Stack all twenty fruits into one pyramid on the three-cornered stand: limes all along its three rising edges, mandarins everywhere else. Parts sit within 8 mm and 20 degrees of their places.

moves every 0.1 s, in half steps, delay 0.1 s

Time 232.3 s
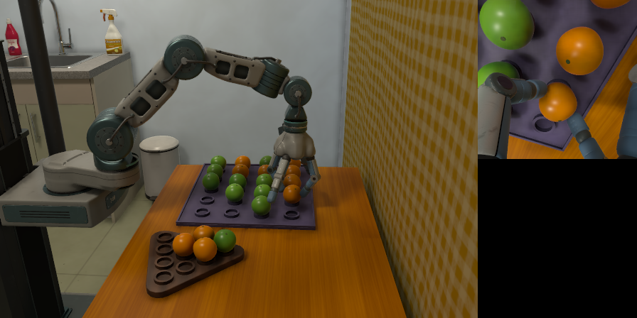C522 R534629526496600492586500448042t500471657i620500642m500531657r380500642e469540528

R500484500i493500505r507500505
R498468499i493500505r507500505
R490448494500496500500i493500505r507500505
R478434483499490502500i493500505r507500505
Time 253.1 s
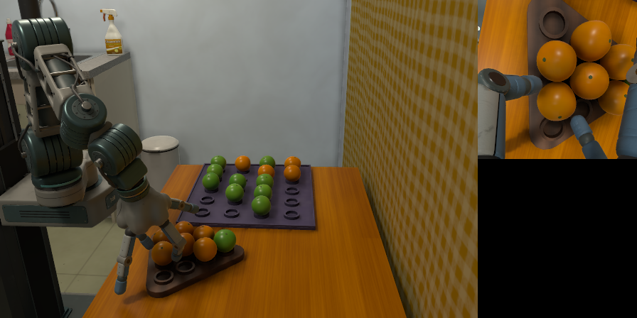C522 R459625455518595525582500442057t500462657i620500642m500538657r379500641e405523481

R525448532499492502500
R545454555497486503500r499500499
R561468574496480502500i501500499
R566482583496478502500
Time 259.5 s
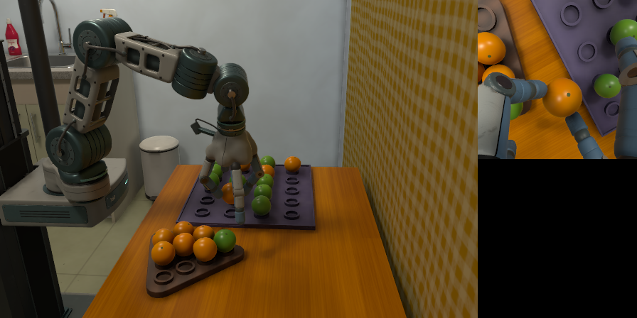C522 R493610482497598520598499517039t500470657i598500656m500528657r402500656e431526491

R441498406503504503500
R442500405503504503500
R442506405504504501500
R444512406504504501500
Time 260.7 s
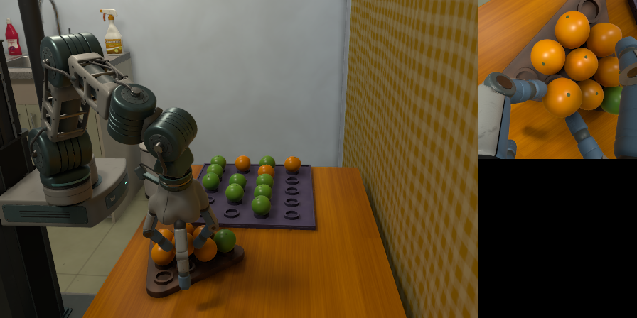C522 R471619448497597526599500512039t500470657i598500656m500528657r402500656e422531473

hold
R500514500
R500528500
R500532500
R500528500
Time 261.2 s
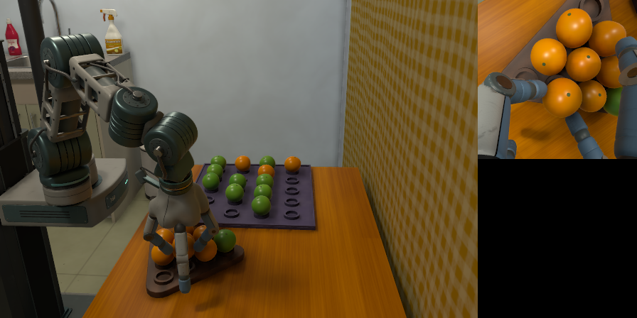C522 R471623448497597526599500512039t500470657i598500656m500528657r402500656e423532472

R500522500e502510491
R502516501t500504499m500494498e499510492
R500508500t500501500m500498500e501504496
R500502500500500500500t500499500m500501500
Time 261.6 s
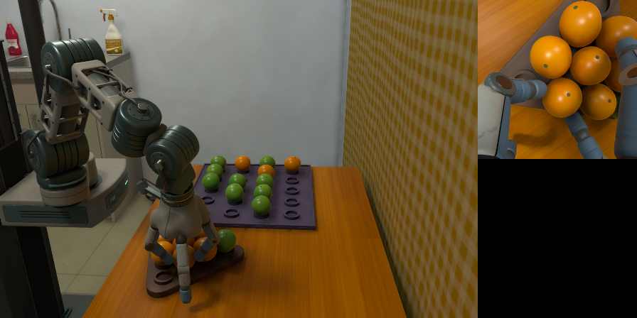C522 R471627448497597526599500512039t500470657i598500656m500528657r402500656e423533471

Rt500497500m500503500
Rt500495500m500505500
Rt500492500i513500493m500509500r487500493
Rt500495500i515500491r485500491
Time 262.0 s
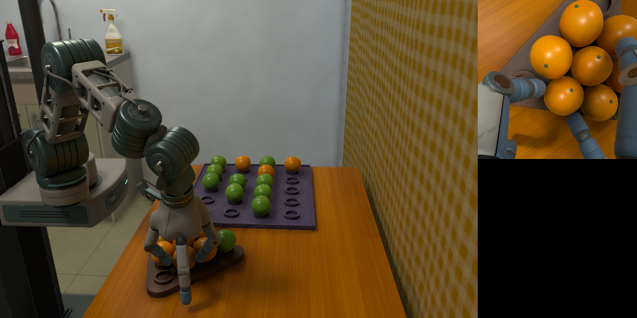C522 R471627448497597526599500512047t500466657i598500656m500532657r402500656e423533471

Ri515500491m500505500r485500491
R502496501i514500490r488500491
R502484501i512500491r488500490
R503470505500502500500i510500492r490500492
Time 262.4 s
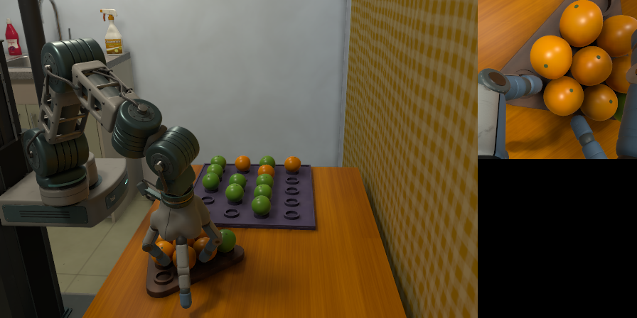C522 R471627448497597526599500512057t500462657i616500645m500538657r385500646e423533471

R516460524497508500500r493500494
R529460546494514500500
R546466569493520499500
R554474584492524501500i501500499
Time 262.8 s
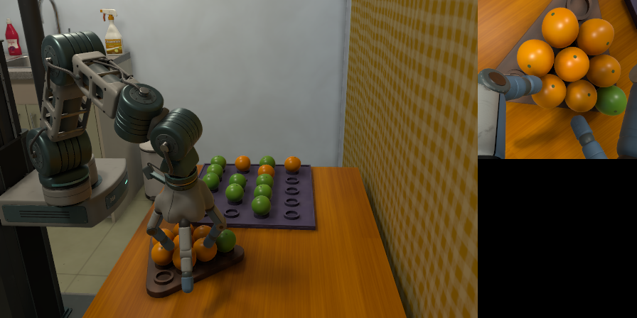C522 R476619455499597523600500505057t500462657i623500639m500538657r376500638e423528479

R559484591489526501500
R561490592489526501500
R561492592489528501500
R563492592490528502500
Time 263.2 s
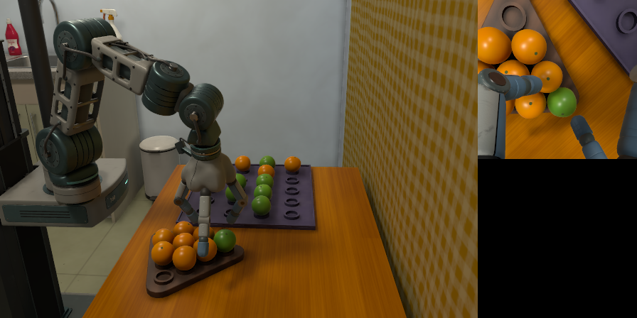C522 R488616474502599515599500485057t500462657i624500638m500538657r376500638e427524492

R562492593490528502500
R561494592490526502500
R561498592490526502500e542506547
R560502589489526504500
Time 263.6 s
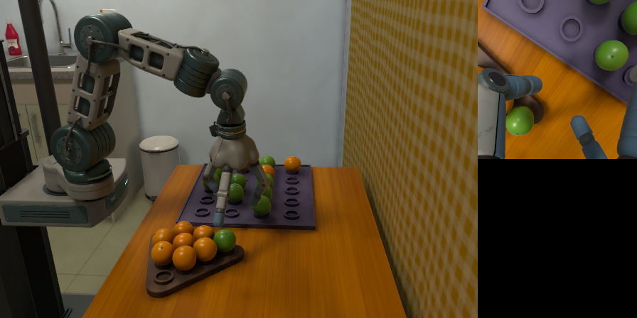C522 R501614493503600507594500465057t500462657i624500638m500538657r376500638e435524503

R554508578492524503500
R545514568493520502500
R529522543496514502500
R516524524
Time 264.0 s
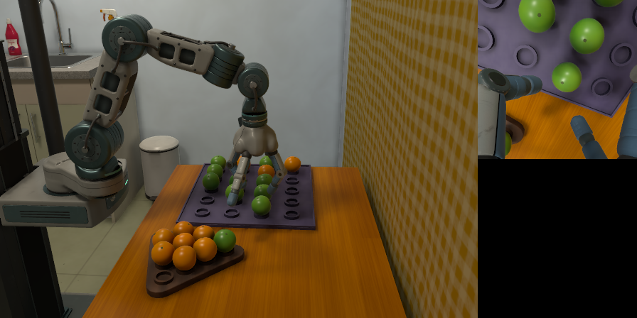C522 R512617509501600501587500450057t500462657i624500638m500538657r376500638e445526512

R508514509500502500500
R502504501
hold
hold
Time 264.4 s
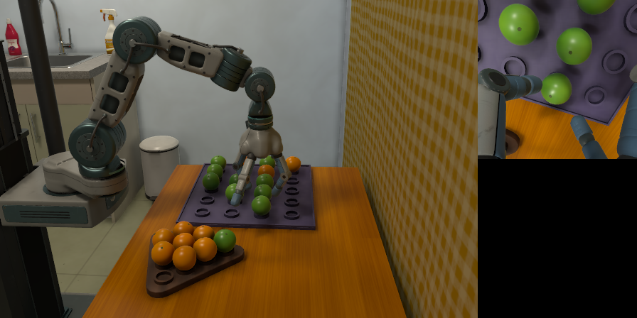C522 R513619511500600500586500448057t500462657i624500638m500538657r376500638e446527512

R500500500
R500502500
R500518500
R500536500
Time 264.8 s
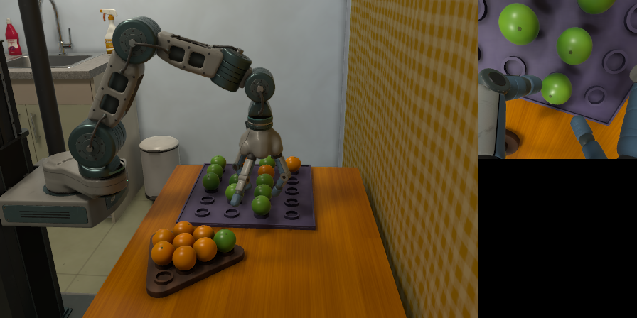C522 R513621511500600500586500448057t500462657i624500638m500538657r376500638e447527512

R500542500
R500538500t500504500m500495500
R500526500
R500516500
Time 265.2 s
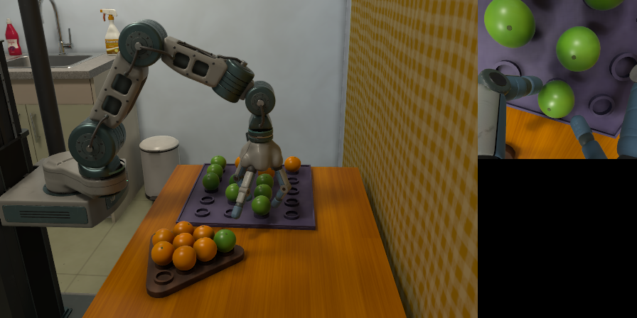C522 R513629511500600500586500448052t500465657i624500638m500535657r376500638e450529512

Rt500504500m500495500
Rt500504500m500495500
Rt500499500m500495500
Rt500501500m500498499
Rt500504498i498500502m500494497r502500502
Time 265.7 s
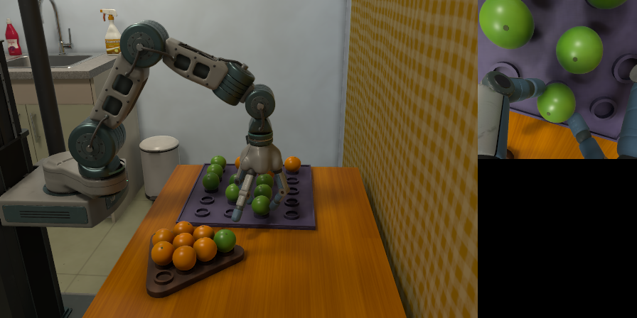C522 R513629511500600500586500448046t500466657i624500638m500532658r376500638e450529512

R498498499t500507498i494500505m500492497r506500506
R498484499i493500506m500492497r507500506
R494466495i493500506m500492497r507500506
R483454477501500498500i493500505r507500506
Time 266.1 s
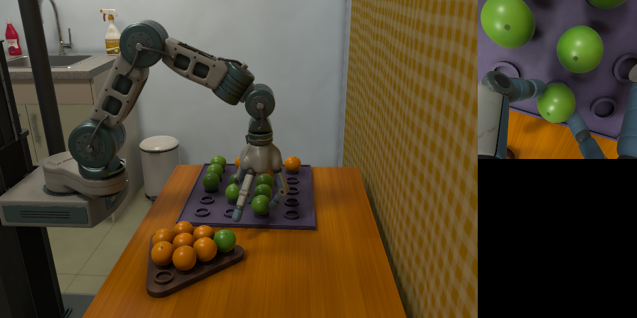C522 R513627510500600500586500448043t500468657i619500643m500531657r381500643e448528512

R466452457505502497500i493500505r507500505
R448456434508502497500i493500505r506500504
R436462418510502495500i493500505r505500503
R431470411510502495500i493500505r506500504
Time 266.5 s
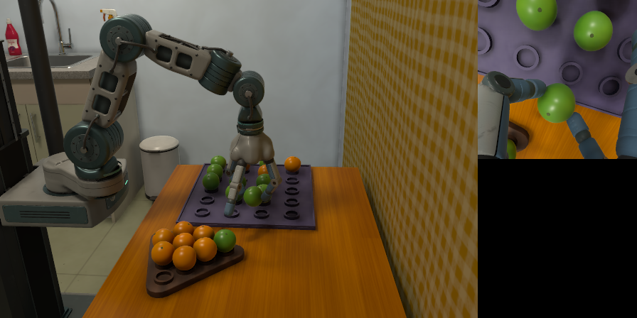C522 R505618500503600504585500448043t500468657i611500649m500530657r389500649e435524505

R428476409511504494500i494500504r507500504
R430478410511504494500i497500502r507500504e433492452
R428478409510502495500i500500499r504500502e437496454
R430480410510502495500i501500499r504500502
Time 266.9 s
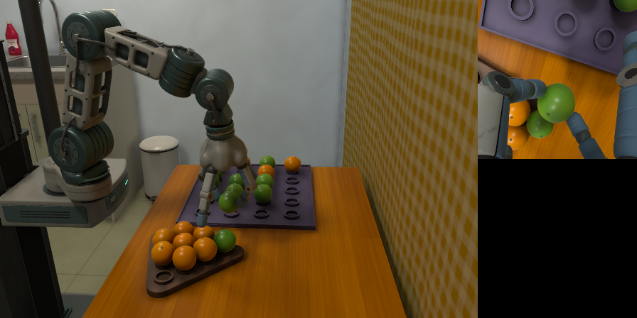C522 R490612481508599511584499446043t500468657i605500653m500530657r396500653e420522495

R430480410511504494500i500500499r504500502
R430482410511504494500i496500502r504500502
R428486409510502495500
R430496410510502495500i494500503r503500501
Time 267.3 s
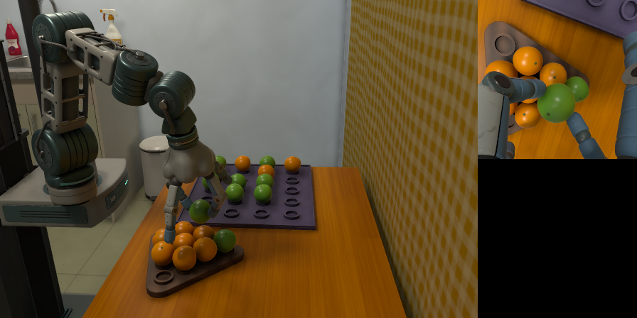C522 R475608462513597519583500444043t500468657i604500653m500530657r400500655e411522487

R430510413511502494500
R442530429508502494500
R459546449505502497500i497500501
R480548472
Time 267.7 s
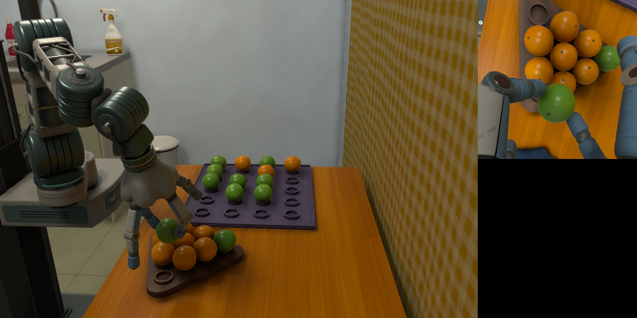C522 R462612445518595525582500443043t500468657i599500655m500530657r403500656e407525476

R492538488
R498522499
hold
hold
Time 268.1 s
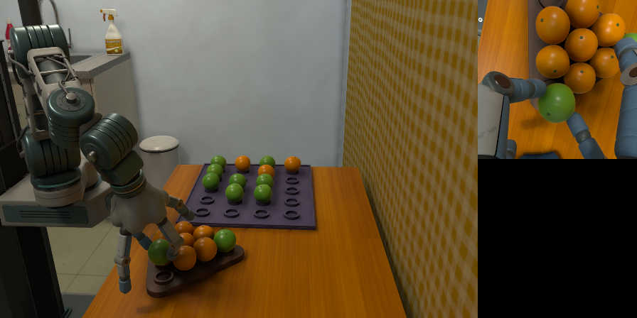C522 R460619443517595525582500443043t500468657i597500656m500530657r403500656e407526474

hold
hold
R500514500
R500528500
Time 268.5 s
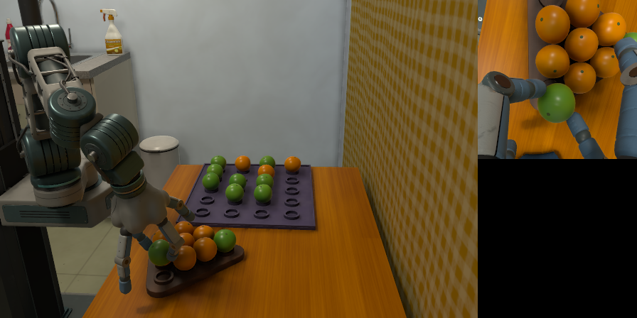C522 R460620443517595525582500443043t500468657i597500656m500530657r403500656e407527474

R502532501
R502528501
R500522500
R500516500t500504499m500494498
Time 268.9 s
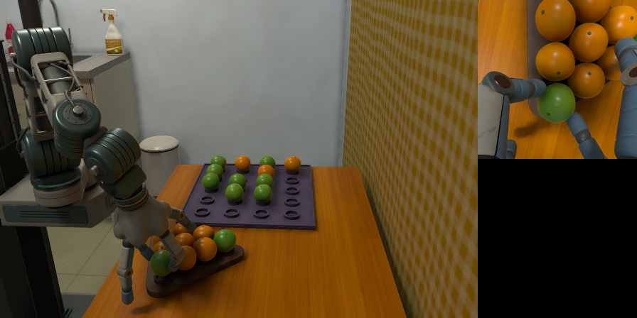C522 R460626443517595525582500443043t500468657i597500656m500530657r403500656e409528472

R500508500t500501500m500498500
Rt500499500m500501500
R500500500t500497500m500503500
Rt500495500m500505500
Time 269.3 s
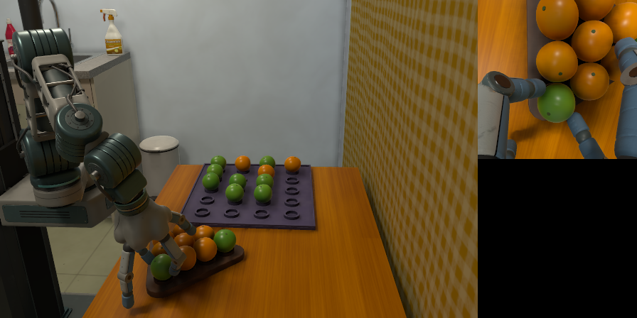C522 R460627443517595525582500443046t500467657i597500656m500532657r403500656e409528471

hold
Ri508500496m500504500r492500496
Ri514500492m500503500r483500490
R500498500t500499500i519500489r482500489
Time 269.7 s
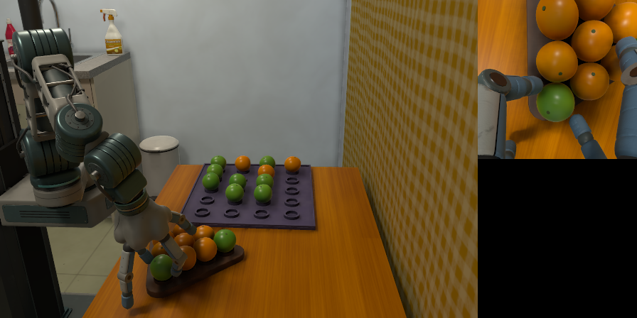C522 R460627443517595525582500443054t500463657i603500653m500537657r397500653e409528471

R500484500i515500490m500502500r483500488
R500468503i511500492r487500491
R508454518498496499500i510500492r491500493
R515448537497488500500i506500495
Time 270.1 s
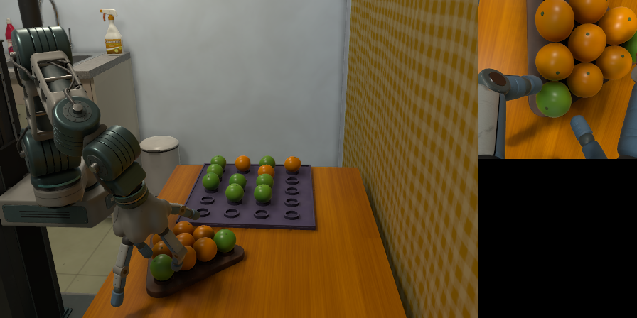C522 R461621444518595525582500443057t500462657i619500642m500538657r378500640e408526474

R527454566495480503500i505500496r498500498
R537466585493474505500r499500499e507484551
R543480598492472506500
R541490599492470506500
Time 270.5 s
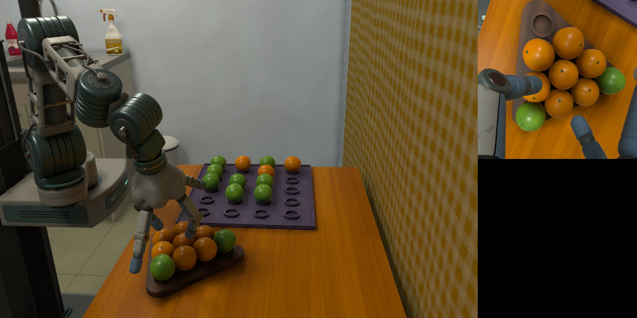C522 R468614461511597522591499458057t500462657i624500638m500538657r376500638e409523485

R541496602492470503500
R543498600490470502500
R541498599490470502500
R543500600490470502500
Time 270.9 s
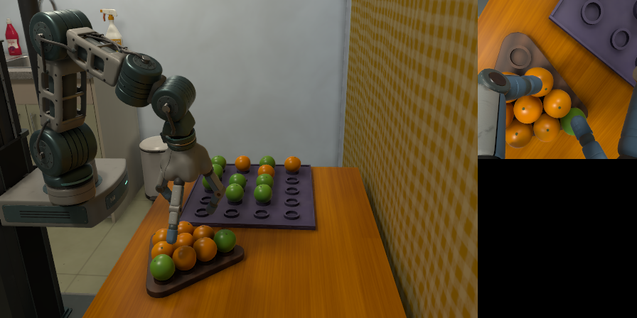C522 R476613482504599517598500479057t500462657i624500638m500538657r376500638e413521495

R541500602490470502500
R541498602490470502500
R543498600490470499500
R541500599490470499500
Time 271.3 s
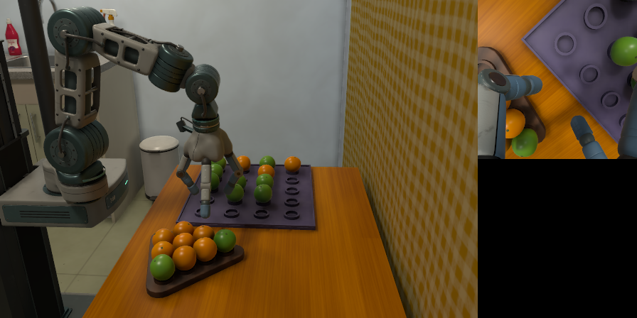C522 R485613503500600510600500501057t500462657i624500638m500538657r376500638e419520504

R540504601490470499500
R541508599490472499500
R536514587491474498500
R529518570494480498500
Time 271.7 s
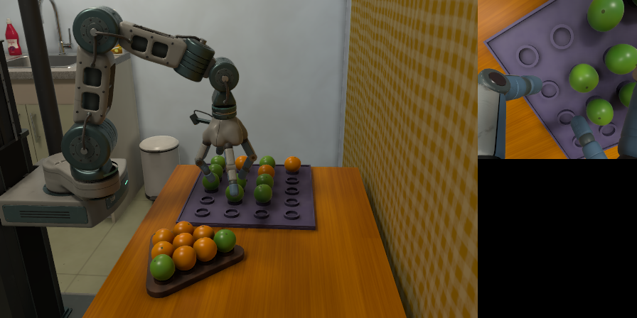C522 R493615523499600502598500522057t500462657i624500638m500538657r376500638e428521513

R519522548497486497500
R511524528497492497500
R504516511498496499500
hold
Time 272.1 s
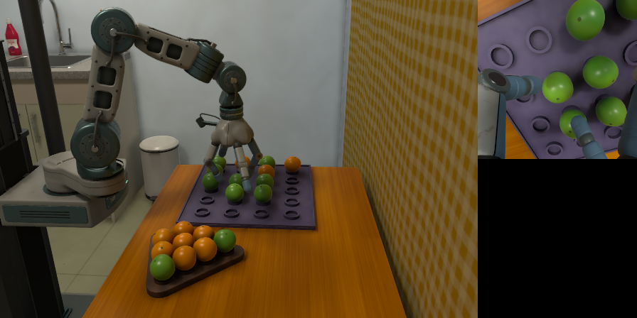C522 R496619530500600500596500529057t500462657i624500638m500538657r376500638e433522517

hold
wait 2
R500518500
R500536500
R498544499
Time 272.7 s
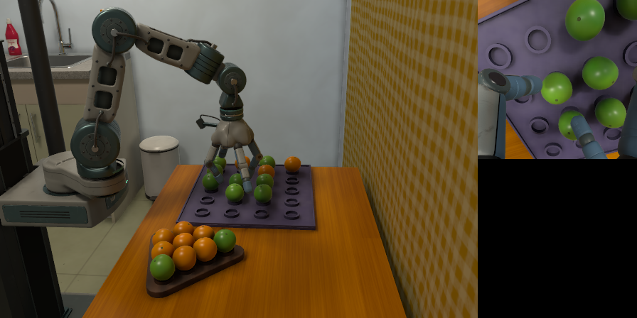C522 R496622530500600500596500529057t500462657i624500638m500538657r376500638e434522517

R498540499t500504500m500496500e518510497
R500528500
R501514498t500504500m500496500
Rt500504500m500496500
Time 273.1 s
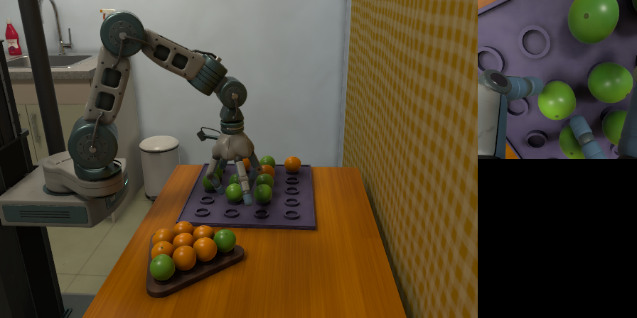C522 R496629530500600500596500529051t500465657i624500638m500535657r376500638e437524517

Rt500501500m500496500
R500500500t500499500m500496500
Rm500496500
Rm500496500
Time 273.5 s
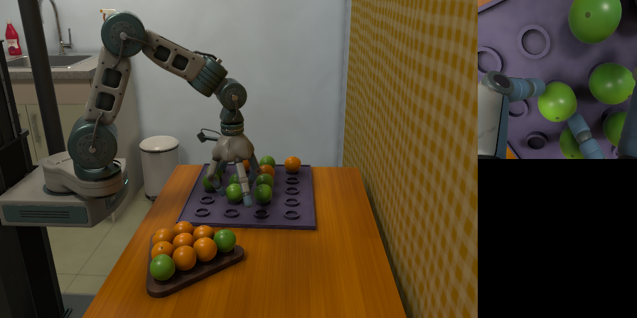C522 R496629530500600500596500529047t500466657i624500638m500532657r376500638e437524517

R500498500t500503499m500497499
R498484499t500506498i495500504m500493497r503500502
R497468497t500507498i493500506m500492496r507500506
R486452485497500500500m500492497
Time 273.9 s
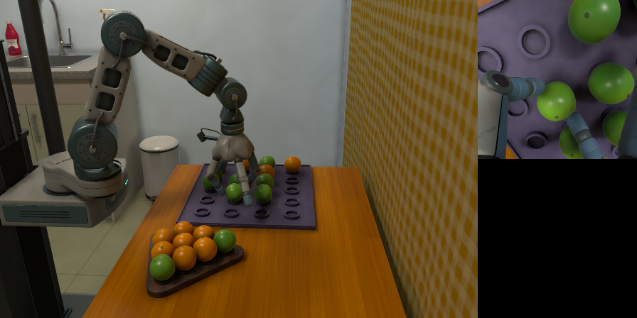C522 R496627530500600500596500529044t500467657i622500640m500530657r378500640e435523516

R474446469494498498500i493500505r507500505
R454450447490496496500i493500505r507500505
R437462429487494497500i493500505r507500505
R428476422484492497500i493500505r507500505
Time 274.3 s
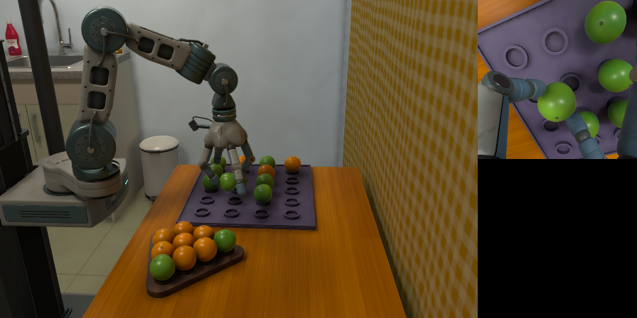C522 R489617522503600495595499531042t500468657i614500646m500530657r386500646e421520511

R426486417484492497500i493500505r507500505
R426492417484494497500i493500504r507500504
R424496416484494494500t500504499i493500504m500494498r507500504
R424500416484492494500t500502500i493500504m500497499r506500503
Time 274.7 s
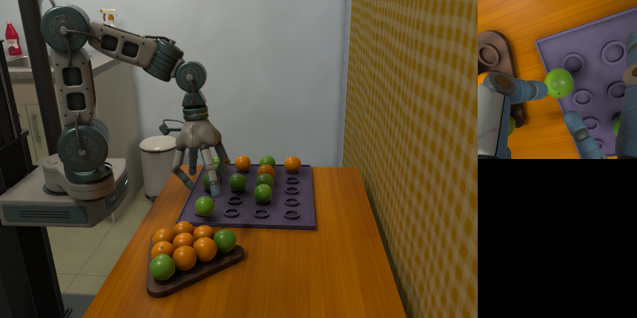C522 R473614504507599484593499536032t500472655i606500652m500523655r394500652e402519505

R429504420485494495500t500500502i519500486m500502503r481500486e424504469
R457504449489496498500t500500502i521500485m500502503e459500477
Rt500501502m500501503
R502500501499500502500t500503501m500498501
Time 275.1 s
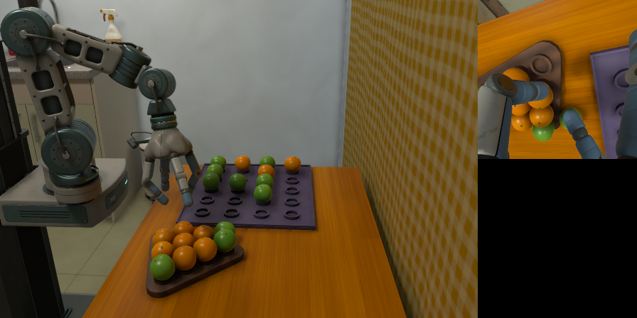C522 R462614490511596476592499540033t500472657i619500642m500524657r381500642e391520500

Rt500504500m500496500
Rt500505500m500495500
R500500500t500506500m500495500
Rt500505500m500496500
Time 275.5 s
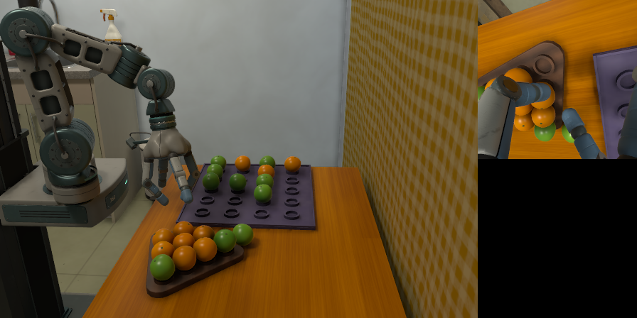C522 R462614491510597476592500540024t500477658i623500639m500520657r377500638e392520500

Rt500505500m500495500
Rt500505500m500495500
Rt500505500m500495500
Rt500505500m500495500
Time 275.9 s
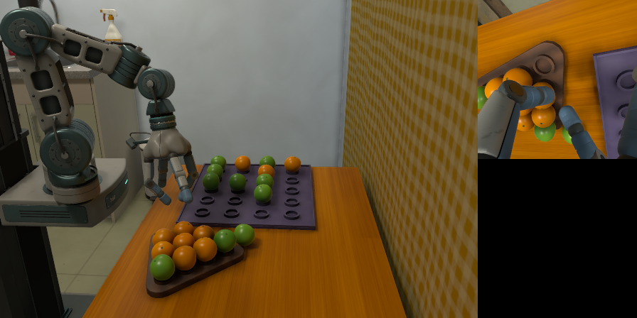C522 R462614491510597476592500540012t500484658i624500639m500515657r377500638e392520500

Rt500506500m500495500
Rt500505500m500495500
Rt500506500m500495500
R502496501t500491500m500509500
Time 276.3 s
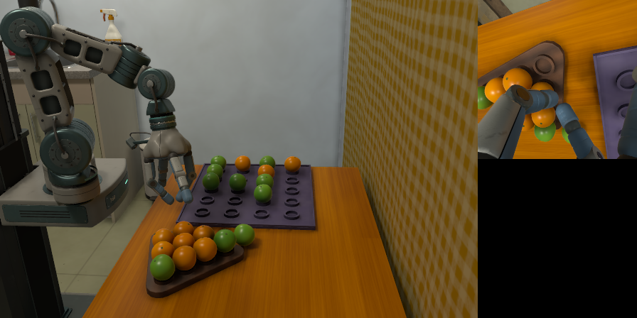C522 R462614491510597476592500540001t500490658i624500639m500510658r377500638e392520500

R504482498t500479500m500522500
R517472496502504501500t500475500m500529500
R542478488507510504500t500479500
R569490481513516506500
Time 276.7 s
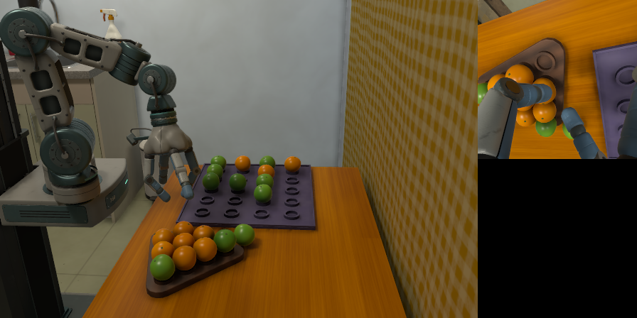C522 R464610490509597477592500538041t500470658i624500639m500530658r377500638e395519502

R592504473516522506500
R603516470517524504500
R607526468519524503500
R601530469517524502500
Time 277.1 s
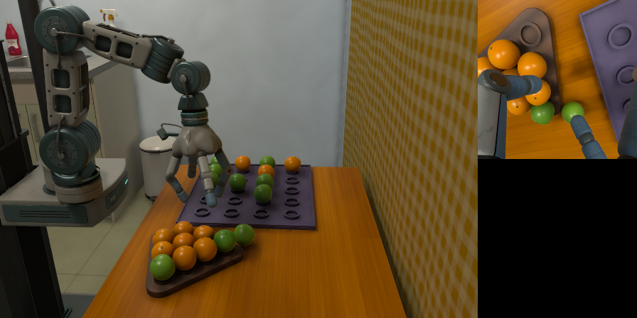C522 R484612485502599488597501523057t500462658i624500638m500538658r376500638e420521502

R585534473516520500500
R567536481513516498500e569534469
R542536488507510498500
R521530494504504498500
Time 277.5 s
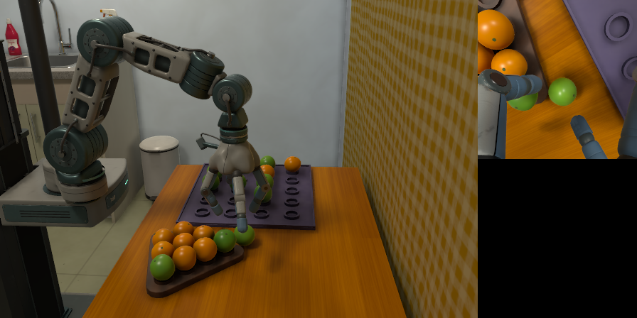C522 R500619480499600499600501510058t500461658i624500638m500538658r376500638e436528496

hold
hold
hold
hold
